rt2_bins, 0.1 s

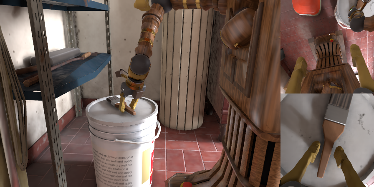R 442 -284 397, 29 -34 -90, -76 -65 0, 34. L 359 -63 767, 0 0 -100, 0 -100 0, 100. Camera 307 524 729, 10 -94 -32, -99 -10 0

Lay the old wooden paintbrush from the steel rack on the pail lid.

0 128 128 128 128 128 128 113 128 128 128 128 128 128 0
